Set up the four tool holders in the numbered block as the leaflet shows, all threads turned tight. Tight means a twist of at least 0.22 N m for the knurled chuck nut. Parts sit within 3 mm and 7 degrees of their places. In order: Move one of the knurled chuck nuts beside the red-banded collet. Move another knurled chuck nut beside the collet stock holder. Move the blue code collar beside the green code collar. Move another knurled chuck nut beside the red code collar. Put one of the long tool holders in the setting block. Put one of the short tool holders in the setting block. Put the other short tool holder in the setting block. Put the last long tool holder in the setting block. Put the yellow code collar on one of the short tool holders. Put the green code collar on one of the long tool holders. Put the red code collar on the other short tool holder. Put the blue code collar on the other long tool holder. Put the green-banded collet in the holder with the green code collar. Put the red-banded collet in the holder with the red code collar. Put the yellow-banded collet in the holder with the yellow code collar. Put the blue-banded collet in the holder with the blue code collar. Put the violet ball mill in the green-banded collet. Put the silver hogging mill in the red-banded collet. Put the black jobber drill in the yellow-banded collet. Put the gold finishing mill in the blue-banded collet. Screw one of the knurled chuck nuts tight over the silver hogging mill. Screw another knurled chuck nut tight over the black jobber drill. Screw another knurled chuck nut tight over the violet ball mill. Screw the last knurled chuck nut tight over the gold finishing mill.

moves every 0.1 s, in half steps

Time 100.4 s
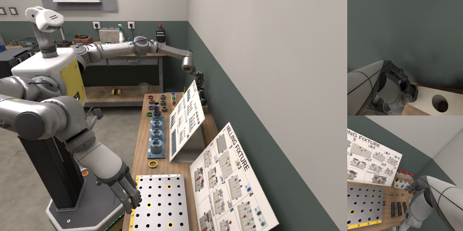C533 R461611329500600500587500450104t509490633i525612635m507613635r489613631e355536336 L542662602505600506432508427021t516468634i527431635m505431635r489436631e439584584

L498452502t503466486
L498426502t503466486
L494412497t503466486
L483422481t503467486i496521492
L470436462t503467486
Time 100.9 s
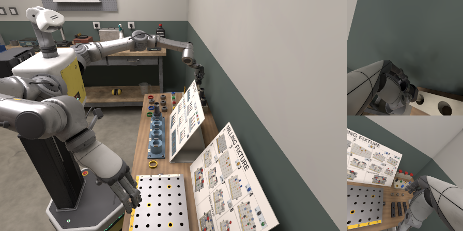C533 R461611330500600500587500450104t509490633i525612635m507613635r489613631e355536336 L541646600505600506432508427021t516468634i527431635m505431635r489436631e437574587

L458454440t503467486m501511495e482442509
L447462422t503467486e481440507
L441470410498500500500t503467486e483448503
L437476406t503467486e488456498
L437480406t503467486m500512495
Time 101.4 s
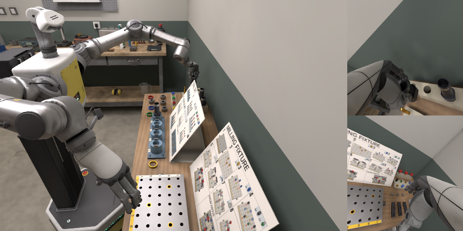C533 R461611330500600500587500450104t509490633i525612635m507613635r489613631e355536336 L530638583507600506432509427021t516468634i527431635m506431635r489436631e431559590

L439484408t503467486
L439486406t503467486
L440488404t503467486
L440488404t503467486
L440492404t503467487
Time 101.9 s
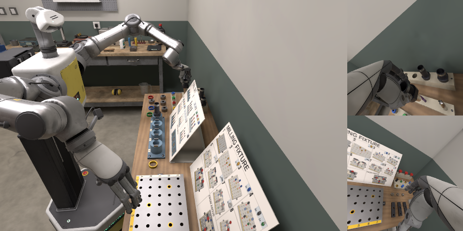C533 R461611329500600500587500450104t509490633i525612635m507613635r489613631e355536336 L513635556506600506432509427021t516468634i527431635m506431635r489436631e430551586

L442492404t503467487
L442494404t503468487
L442494404t503468487e526484448
L442496404t503468487e529486442
L442496404t503468487m500511495e529490440
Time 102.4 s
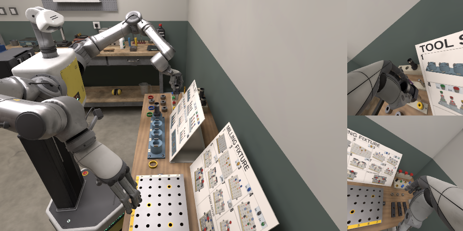C533 R461611329500600500587500450104t509490633i525612635m507613635r489613631e355536336 L498635532506600506432508427021t516468634i527431635m506431635r489436631e435547575

L442498404t503468487e530494436
L444498405t503469487e531498430
L444500405t503468487e530498424
L444502403t503468487
L444504405t503468487
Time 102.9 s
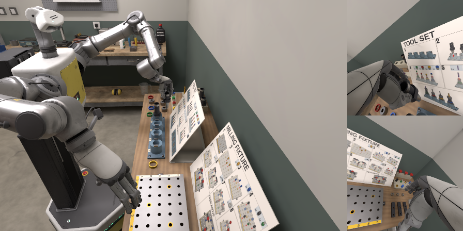C533 R461611329500600500587500450104t509490633i525612635m507613635r489613631e355536336 L484636506506600506432508427021t516468634i527431635m506431635r489436631e443545557

L445506407t503468487
L449512410t503468487
L458520428t503468487
L472524450t503468487
L484520477t503468487
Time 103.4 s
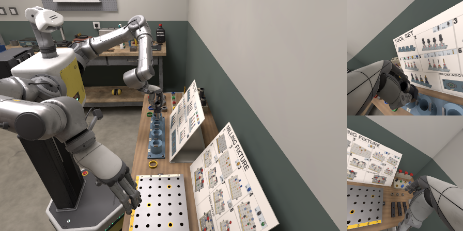C533 R461611329500600500587500450104t509490633i525612635m507613635r489613631e355536336 L472641486506600506432508427021t516468634i527431635m506431635r489436631e448549538

L493506495t503468487
Lt503468487
Lt503468487
Lt503468487
L496500501500504500500t503468487
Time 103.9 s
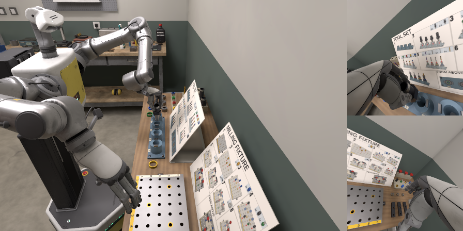C533 R461611330500600500587500450104t509490633i525612635m507613635r489613631e355536336 L472642485506600506432508427021t516468634i527431635m506431635r489436631e448550537

L493510503500508500500t503468487
L493526505500508500500t503468487
L495538503t503468487
L496544501t503468487
L498544502t503468487
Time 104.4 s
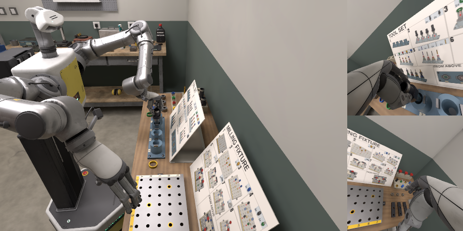C533 R461611329500600500587500450104t509490633i525612635m507613635r489613631e355536336 L471650485506600505429508430021t516468634i527431635m506431635r489436631e450555536

L498538502t503468487
L498530502t503468487
L496520501t503468487
L496510501t503468487
L498502502t503468487
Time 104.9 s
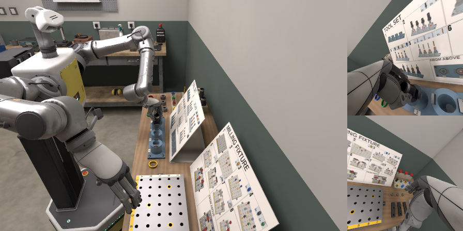C533 R461611329500600500587500450104t509490633i525612635m507613635r489613631e355536336 L471659485505600505429508430021t516468634i527431635m506431635r489436631e452561534

Lt503468487i495522492
Lt503468487m500512495
Lt503468487
L497498504t503471490i497520493m500511496
Lt501486496i499509497m500505498
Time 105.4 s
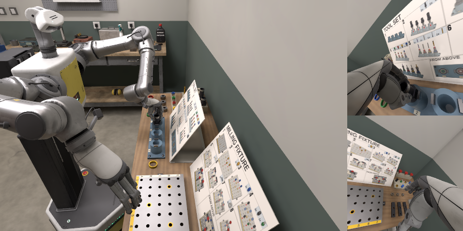C533 R461611329500600500587500450104t509490633i525612635m507613635r489613631e355536336 L471659485506600505429508430022t515468634i525430636m506431635r489436631e452561534

L497498504500498500500t500500499i501500500m500499500
Lt500501500i500499500r500499500
Lm500499500
L498496502i499499500m500499500r500498500
L498494502t500501500i500499500m500498500r500497500
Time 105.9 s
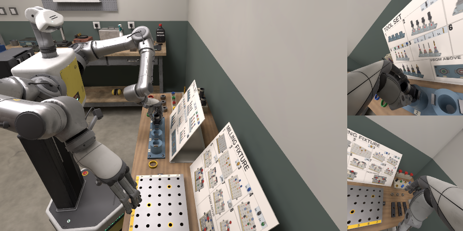C533 R461611329500600500587500450104t509490633i525612635m507613635r489613631e355536336 L471659485505600505429508430027t515471634i525428636m506429636r489435631e452561534

L498476502t499505500i500495500m500495500r500493500
L498452502t499508500i500492499m500492500r500489500
L499424508498504498500t499507500r500489500
L503404517496512497500i500497500r500491500
L512400537496518497500t500501500m501498500
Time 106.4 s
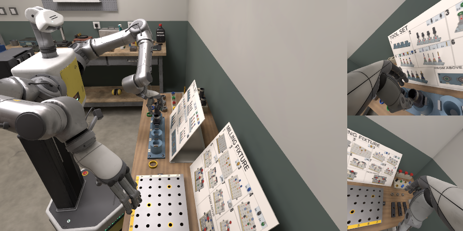C533 R461611329500600500587500450104t509490633i525612635m507613635r489613631e355536336 L472645486507600504427508432042t514479634i525420635m506421636r489422631e448551540

L522410557496520497500
L535430577497520495500
L543448587495520495500
L551466592494520497500e450484609
L554480595496520497500
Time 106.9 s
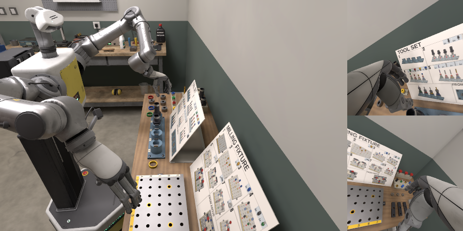C533 R461611330500600500587500450104t509490633i525612635m507613635r489613631e355536336 L482628505510599498416508447043t514479634i525420636m507420636r489419631e436540567

L561492592496520497500
L565500591494520497500
L570510588494520497500
L574516584495520495500
L578522577494518497500
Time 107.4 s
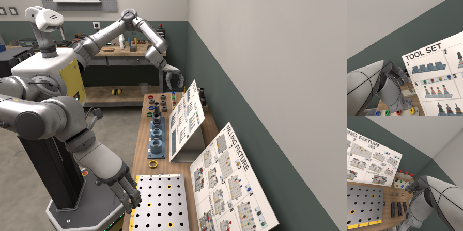C533 R461611330500600500587500450104t509490633i525612635m507613635r489613631e355536336 L500629527511599493407508463043t514479634i525420636m507420636r489419631e426546589

L581524571492518497500
L586530564492520497500e502546521
L589534558494520497500
L591538547494520497500
L595542537492520497500
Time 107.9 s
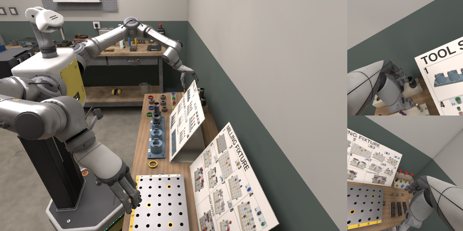C533 R461611329500600500587500450104t509490633i525612635m507613635r489613631e355536336 L523637543510599486402507480043t514479634i525420636m507420636r489419631e427559594

L595548525492518497500
L593552512492518497500
L575552501494516497500
L549550497494512497500
L523534494
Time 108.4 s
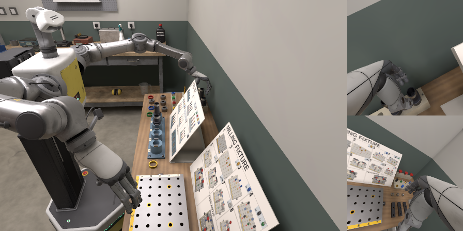C533 R462611329500600500587500450104t509490633i525612635m507613635r489613631e355536336 L544649546507598480400507495043t514479634i525420636m507420636r489419631e437581588

L507514495
L499502496498500498500
hold
hold
L498514500
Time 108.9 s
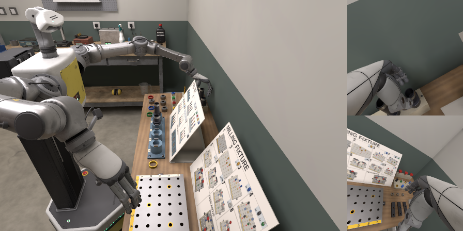C533 R461611329500600500587500450104t509490633i525612635m507613635r489613631e355536336 L545652545508597479400508496043t514479634i525420636m507420636r489419631e438584587

L498532500
L498542500
L498542500
L496530499
L496516501
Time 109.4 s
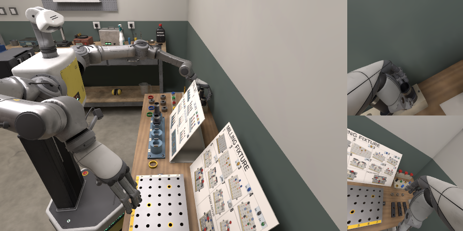C533 R461611329500600500587500450104t509490633i525612635m507613635r489613631e355536336 L546661545508597479400508496043t514479634i525420636m507420636r489419631e438590586

L498506502
L498500502
hold
hold
Lt500499500i500502500m500501500r500501500
Lt501496500i500506500m500505500r500505500
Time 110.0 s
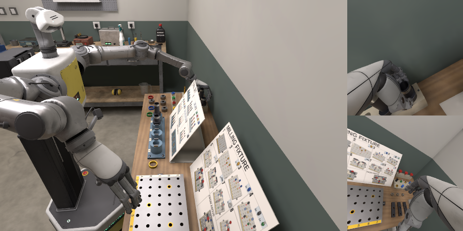C533 R461611329500600500587500450104t509490633i525612635m507613635r489613631e355536336 L546662545508597479400508496041t514478634i525421636m507420636r489420631e438591586

Lt501492501i500509500m500508500r500508500
Lt502490501i500510500m500510500r500510500
Lt502489500m500511500r500510500
Lt500499499i500502499m500506499r500506500
Lt501489497i499507498m499503498r500505500
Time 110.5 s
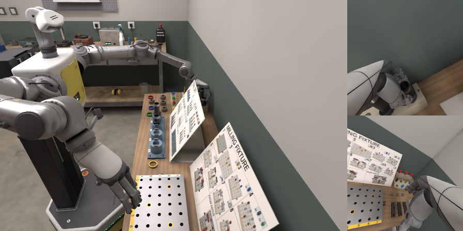C533 R461611329500600500587500450104t509490633i525612635m507613635r489613631e355536336 L546662545508597479400508496026t515472635i525430636m507430636r489433632e438590586

Lt503475491i498515495m499506496
Lt503470490i498516495m500507497
Lt503471490i498516495m500508497
Lt503472490i497517494
Lt503471490m500509497
Lt503471489
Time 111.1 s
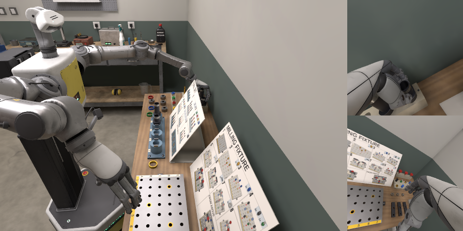C533 R461611329500600500587500450104t509490633i525612635m507613635r489613631e355536336 L546662545508597479400508496023t515469634i525430636m506429635r489435632e438591586

Lt503470489i498519493m500510496
Lt503470488
Lt503469488
Lt503469488i496520493
Lt503468488m500511496
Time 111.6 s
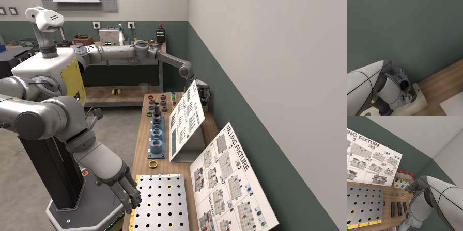C533 R461611329500600500587500450104t509490633i525612635m507613635r489613631e355536336 L546662545508597479400508496022t515469634i526431636m507429635r489435632e438591586

Lt503468487i496521492
Lt503466487
L498478502t503466486i497522492
L498448502t503465485m499512495
L496418501500500498500t503465485i497523491
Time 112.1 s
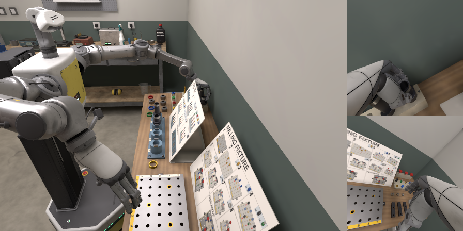C533 R462611330500600500587500450104t509490633i525612635m507613635r489613631e355536336 L546658545508597479400507496022t516468634i525431636m506429636r489435632e438588586

L489402502t503465485
L469404503t503466485e482438521
L446414505t503466485e465430534
L421428500t503466486e454426543
L404440493t502466486
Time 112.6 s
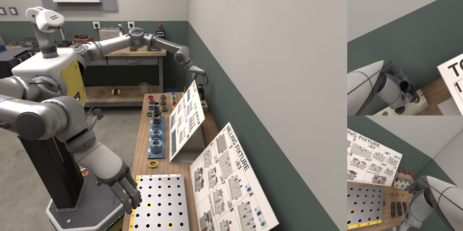C533 R461611329500600500587500450104t509490633i525612635m507613635r489613631e355536336 L536637546509597480400509496021t516468634i526431636m506430635r489435632e430570594

L396452482t502467486
L393460471t502467486i496522491
L396468457t502468487m501511496
L400472448t502468487
L406478437t502467487
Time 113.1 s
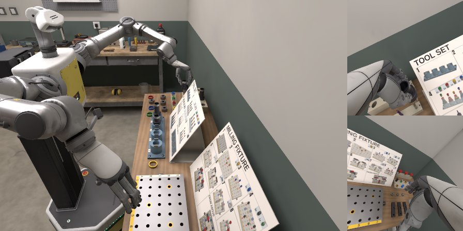C533 R461611330500600500587500450104t509490633i525612635m507613635r489613631e355536336 L510628537510597479401509496022t516468634i525430636m506430635r489435632e417556602

L411480429t502467487e491466492
L417484420t502467487e505468481
L424488415t502467487e517474473
L431492409t501467487m500510496e531480461
L438494404t501467487i497522492e543482451
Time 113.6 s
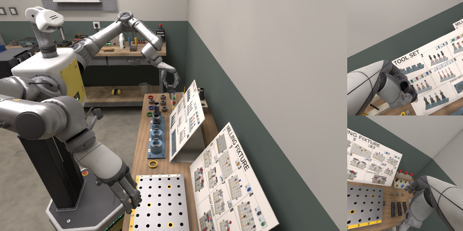C533 R461611329500600500587500450104t509490633i525612635m507613635r489613631e355536336 L491625519509597480400509496022t515468634i525431636m506430635r489435632e419548598

L445498399t501467487e554486438
L451500398t501467487e557488429
L457506397t501468487e561494417
L464508396t501468487e563498410
L468516395t501468487i498521492e562504401
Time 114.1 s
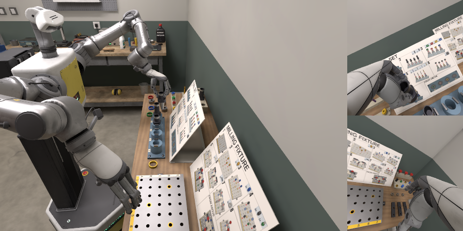C533 R461611329500600500587500450104t509490633i525612635m507613635r489613631e355536336 L478627490509598480400508496022t515468634i525431636m506430635r489435632e433545578

L474522396t501468487e559512395
L479534401t500468487e555522396
L484544410t500468487e550534401
L489550435t500468487e538540423
L494548462t500469487e526538448
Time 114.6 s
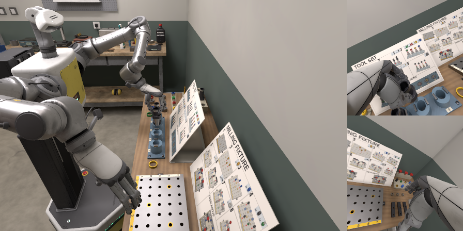C533 R461611329500600500587500450104t509490633i525612635m507613635r489613631e355536336 L473637465508598480400508496022t515468634i526431636m506430635r489435632e447552552

L496532487t500469488e514526476
L496510499t500469488e505512493
Lt500469488e500502498
Lt500469488
Lt500469488
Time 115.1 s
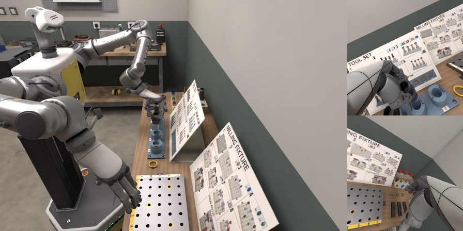C533 R461611330500600500587500450104t509490633i525612635m507613635r489613631e355536336 L473642463508598480400508496022t515468634i526431636m506430635r489435632e448555549

Lt500469488
L497502504498500500500t500469488
L495518505498498500500t500469488
L493536507t500469488
L493552505500498500500t500469488
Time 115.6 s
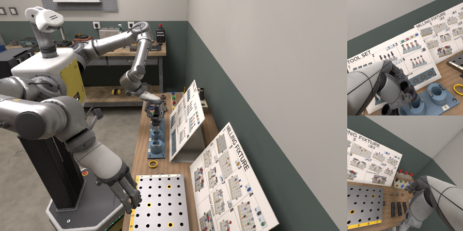C533 R461611329500600500587500450104t509490633i525612635m507613635r489613631e355536336 L472646463509597479400508495022t515468634i526431636m506430635r489435632e449558549

L495556503t500469488
L497548504t500469488i496521492
L498534502t499469488
L498520502t499469488
L498508502t500468487
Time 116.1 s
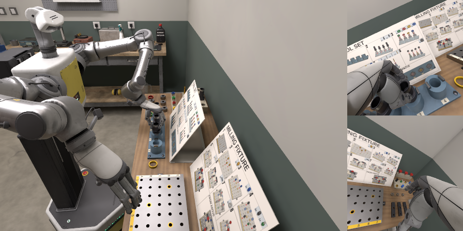C533 R461611329500600500587500450104t509490633i525612635m507613635r489613631e355536336 L472658464508597479400508495022t515468634i525431636m506430635r489435632e452567547

Lt500468487i497522491
Lt499468487
Lt499467487
L497496504t499467487
L497498504t499478493i498515495m500507498
L498498502500498498500t500495499i500504499m500502500
L498498502500496498500t500501500i500499500m500499500
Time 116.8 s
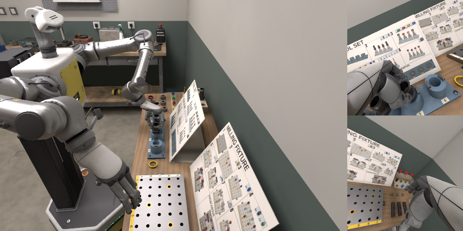C533 R461611329500600500587500450104t509490633i525612635m507613635r489613631e355536336 L472659464509598480400508494023t515469634i526430636m506430635r489435632e452568547

Lr500499500
Li499500500r500498500
L497496504t500500499i499500500m500499500r500498500
L497488504t500503500i499497500m500496500r500496500
L498466502t499508500i499493499m500492500r500490500
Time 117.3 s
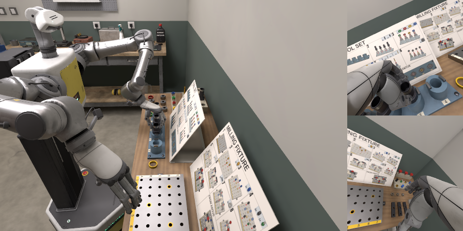C533 R461611329500600500587500450104t509490633i525612635m507613635r489613631e355536336 L472658464510597480401508493030t515472634i525426636m506426635r489432632e452567546

L497446506t498510500i500490499m500490500r500486500
L500438522500496500500t498510500i500490499m500490500r500485500
L506440544502490500500t499506500
L516446572504484501500m500498500e475452550
L522454593504482501500e468456565
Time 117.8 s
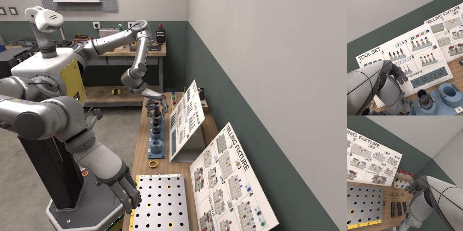C533 R461611329500600500587500450104t509490633i525612635m507613635r489613631e355536336 L475643475511598482401508485052t513483634i525415635m506415635r489415632e448556555

L528462605506482501500
L532470607506482501500
L538476606506480501500
L542480605506480501500
L547484604506480501500
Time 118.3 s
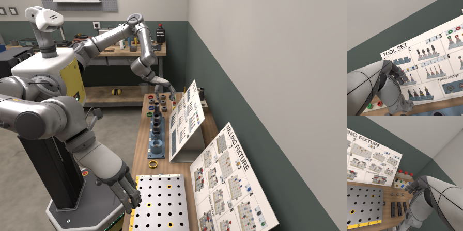C533 R461611329500600500587500450104t509490633i525612635m507613635r489613631e355536336 L484637500512599488405508470052t513483634i525415635m506415635r489415632e438550574

L551484602506480501500
L555488601506480501500
L560490598506480501500
L563494594506482501500e486504522
L567496593506482501500e491506515
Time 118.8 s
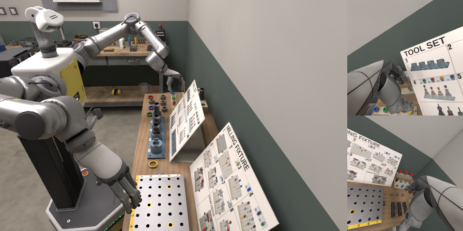C533 R461611329500600500587500450104t509490633i525612635m507613635r489613631e355536336 L501634528512599496412509453052t513483634i525415635m506415635r489415632e431550585

L571498590506480501500
L574502588506480501500
L576502585506480501500
L579506579504480501500
L584510574504480501500
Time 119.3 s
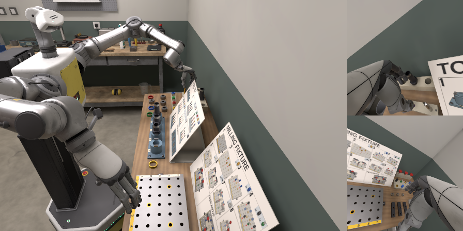C533 R461611329500600500587500450104t509490633i525612635m507613635r489613631e355536336 L522635550509600501422508439052t513483634i525415635m506415635r489415632e433555586

L587514568506482501500
L591520561506482501500
L586528552504482499500
L565532536504486499500
L541532521504492499500
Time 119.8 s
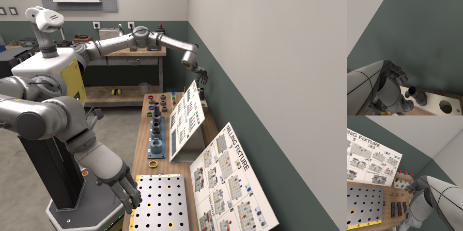C533 R462611329500600500587500450104t509490633i525612635m507613635r489613631e355536336 L543642563506600506431509428052t513483634i525415635m506415635r489415632e443568575

L517518509
hold
L496498499
hold
hold
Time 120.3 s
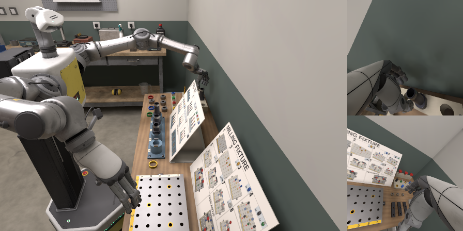C533 R461611329500600500587500450104t509490633i525612635m507613635r489613631e355536336 L544644564507599507432510428052t513483634i525415635m506415635r489415632e445570572

hold
L500500500
hold
hold
L496520501t500498500m500501500r500501500
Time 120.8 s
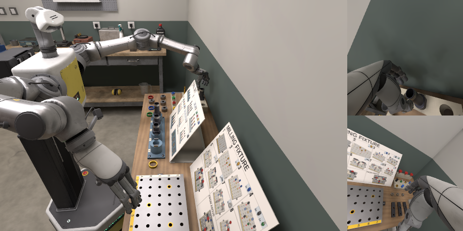C533 R461611329500600500587500450104t509490633i525612635m507613635r489613631e355536336 L545644563507599507431510428052t513483634i525415635m506415635r489415632e445570572

L496542501498498500500t501495500i500504500m500504500r500505500
L495550503t501492500i500507500m500508500r500508500
L498542502t502490500i500510500m500510500r500510500
L498528502t502489500i500511500m500511500r500510500
L498512502t502490500i500511500m500511500r500511500
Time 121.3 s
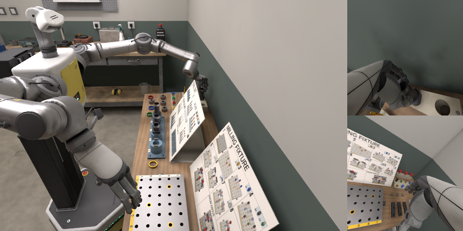C533 R461611329500600500587500450104t509490633i525612635m507613635r489613631e355536336 L545655563507600506432509427030t515472634i525425635m506426635r489426632e446576571

Lt501494500i500510500m500505500r500506500
Lt500495499i500501500m500502499
Lt502480494i499508497m500506497
Lt504467487i498515494m500510495
Lt504464485i498518493m500512495
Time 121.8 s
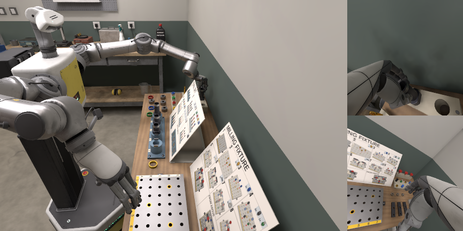C533 R461611329500600500587500450104t509490633i525612635m507613635r489613631e355536336 L545655563507600507432509427023t515468634i525430635m506428635r489432632e446577571

Lt504464485i497520493m500515495r500501500
Lt504465485i497520493r500503500
Lt504465485
L498494502t504465485m499515494
L498470502t504465485
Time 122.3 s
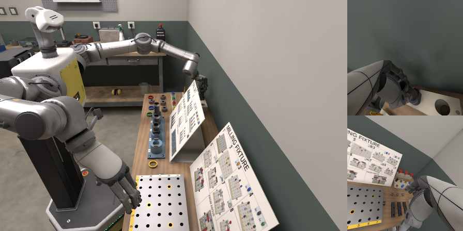C533 R461611329500600500587500450104t509490633i525612635m507613635r489613631e355536336 L545655563507600507432509427023t516468634i525430635m506428636r489435632e446577571

L498442502t504465485
L494412501t504465485
L485398495t504465485
L464400485t503465485
L443414476t503465485
